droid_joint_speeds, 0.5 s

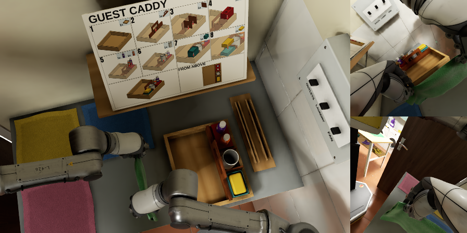R joints 62 41 -52 123 96 -71 -24, 474 11 1038, -2 3 -100, -35 94 3, 0, tips 18 47 132, 25 62 135, 6 61 135, -11 56 131. L joints 97 55 -102 108 102 -27 -4, 643 72 1039, 1 -2 -100, -35 94 -2, 0, tips 18 -47 133, 24 -62 136, 7 -61 135, -11 -54 131. Torso joints 773. Base. Camera 415 -76 2083, 34 3 -94, 11 -99 1

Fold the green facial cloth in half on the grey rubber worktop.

[-0.08, -0.03, -0.07, -0.02, -0.10, 0.04, -0.05, 1.00, 0.000, 0.000, 0.000, 0.000, 0.000, 0.000, 0.000, 0.000, 0.000, 0.000, 0.000, 0.000, -0.04, -0.05, -0.10, -0.02, -0.10, 0.12, 0.04, 1.00, 0.000, 0.000, 0.000, 0.000, 0.000, 0.000, 0.000, 0.000, 0.000, 0.000, 0.000, 0.000, -0.003, 0.000, 0.000, 0.000]
